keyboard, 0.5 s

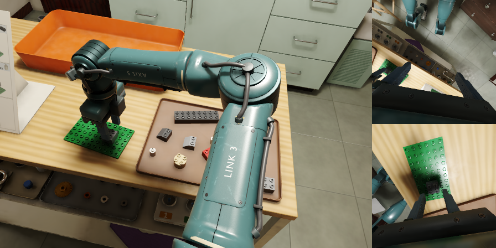R -154 534 411, 0 100 0, 33 0 94, 42. L -368 373 209, 0 100 0, -98 0 -19, 110. Base. Camera 589, 5 78 63, 100 -7 0

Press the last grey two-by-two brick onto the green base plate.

R> d101 r17 s32 q2 z3
